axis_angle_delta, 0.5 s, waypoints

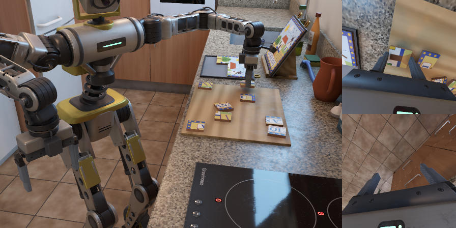R 410 -397 72, 0 0 -100, 0 100 0, 110. L 355 481 49, 0 0 -100, 60 -80 0, 55. Base. Camera 1072 -652 584, -63 62 -47, 69 72 1

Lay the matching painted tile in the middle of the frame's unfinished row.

right position: 0.0 0.0 0.0
left position: -9.5 5.5 1.0; rotation: 0.05 0.02 -1.00 33.7; gripper: 4.9
